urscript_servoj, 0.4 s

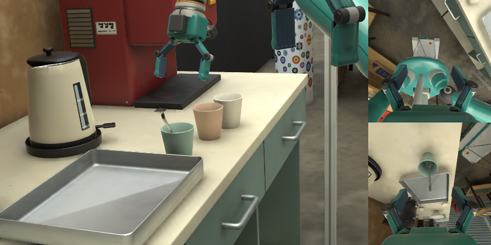R joints 75 30 47 16 91 -111, 257 -698 179, 31 22 -93, -57 82 0, 96. L joints -51 29 70 -13 96 51, 366 -61 344, 0 0 -100, 0 -100 0, 96. Torso joints 532. Camera 728 467 482, -36 -88 -30, -92 39 -7
servoj([1.3011, 0.5230, 0.8230, 0.2729, 1.5920, -1.9299]) # right
rq_move(0) # right
servoj([-0.8823, 0.5084, 1.2210, -0.2210, 1.6836, 0.8877]) # left
rq_move(0) # left
set_torso([0.532])

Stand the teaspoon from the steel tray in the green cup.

servoj([1.3309, 0.5786, 0.6251, 0.2834, 1.7409, -1.9177]) # right
